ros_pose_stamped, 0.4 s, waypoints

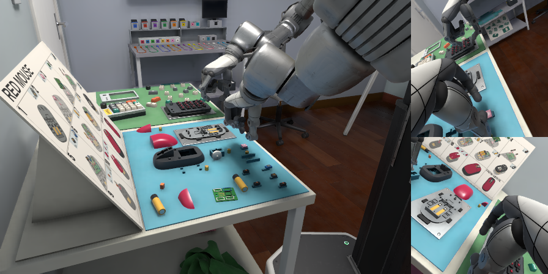R 476 -174 58, 11 12 -99, 85 50 16, 21, tips 15 25 122, 17 77 124, 7 47 81, -11 43 72. L 402 42 41, -7 -9 -99, -45 89 -4, 7, tips 17 -34 123, 19 -67 124, 7 -47 80, -11 -44 72. Base. Camera 495 720 363, 1 -90 -44, -100 -1 0
right_pose: {position: {x: 0.4764, y: -0.1737, z: 0.0582}, orientation: {x: 0.495, y: 0.865, z: 0.081, w: 0.016}}
right_gripper: {position: 0.0208}
right_thumb: {thumb_x: 0.0155, thumb_y: 0.0248, thumb_z: 0.1221}
right_index: {index_x: 0.0174, index_y: 0.0766, index_z: 0.1237}
right_middle: {middle_x: 0.0067, middle_y: 0.0471, middle_z: 0.0807}
right_ring: {ring_x: -0.0108, ring_y: 0.0433, ring_z: 0.0718}
left_pose: {position: {x: 0.4021, y: 0.0417, z: 0.0405}, orientation: {x: 0.231, y: -0.971, z: 0.034, w: 0.047}}
left_gripper: {position: 0.0073}
left_thumb: {thumb_x: 0.0168, thumb_y: -0.0337, thumb_z: 0.1227}
left_index: {index_x: 0.0187, index_y: -0.0675, index_z: 0.1239}
left_middle: {middle_x: 0.0066, middle_y: -0.0468, middle_z: 0.0803}
left_ring: {ring_x: -0.0107, ring_y: -0.0438, ring_z: 0.0716}
base: {forward: 0.0000, left: 0.0000, turn_left: 0.000}

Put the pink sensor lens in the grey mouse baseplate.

right_gripper: {position: 0.0205}
right_thumb: {thumb_x: 0.0156, thumb_y: 0.0248, thumb_z: 0.1220}
right_index: {index_x: 0.0171, index_y: 0.0765, index_z: 0.1242}
right_middle: {middle_x: 0.0067, middle_y: 0.0470, middle_z: 0.0811}
right_ring: {ring_x: -0.0116, ring_y: 0.0433, ring_z: 0.0714}
left_pose: {position: {x: 0.4025, y: 0.0414, z: 0.0111}, orientation: {x: 0.227, y: -0.972, z: 0.034, w: 0.047}}
left_gripper: {position: 0.0070}
left_thumb: {thumb_x: 0.0169, thumb_y: -0.0337, thumb_z: 0.1228}
left_index: {index_x: 0.0186, index_y: -0.0676, index_z: 0.1239}
left_middle: {middle_x: 0.0065, middle_y: -0.0470, middle_z: 0.0809}
left_ring: {ring_x: -0.0107, ring_y: -0.0439, ring_z: 0.0716}
base: {forward: 0.0001, left: 0.0000, turn_left: 0.000}
